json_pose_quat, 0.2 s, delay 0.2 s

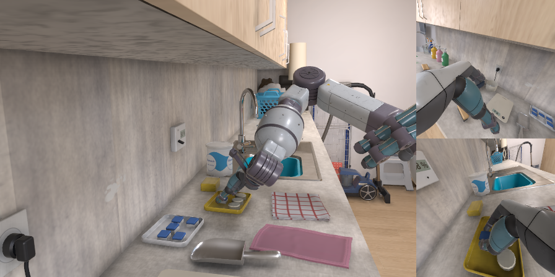R 507 -698 926, 43 -56 -71, -79 -61 0, 13, tips 22 34 153, 23 80 154, 9 55 83. L 639 -33 1222, 24 -70 -67, -97 -14 -20, 119, tips 21 13 152, 30 -130 154, 6 -130 154. Camera 1153 270 1345, -51 -84 -18, -85 53 -2
{"right": {"position": [0.507, -0.698, 0.926], "rotation": [0.168, 0.829, -0.410, 0.340], "gripper": 0.013, "thumb": [0.022, 0.034, 0.153], "index": [0.023, 0.080, 0.154], "middle": [0.009, 0.055, 0.083]}, "left": {"position": [0.639, -0.033, 1.222], "rotation": [0.191, 0.664, -0.628, 0.358], "gripper": 0.119, "thumb": [0.021, 0.013, 0.152], "index": [0.030, -0.130, 0.154], "middle": [0.006, -0.130, 0.154]}}

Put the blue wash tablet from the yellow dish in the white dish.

{"right": {"position": [0.522, -0.688, 0.965], "rotation": [0.178, 0.821, -0.393, 0.375], "gripper": 0.000, "thumb": [0.022, 0.037, 0.153], "index": [0.023, 0.076, 0.153], "middle": [0.009, 0.055, 0.082]}}
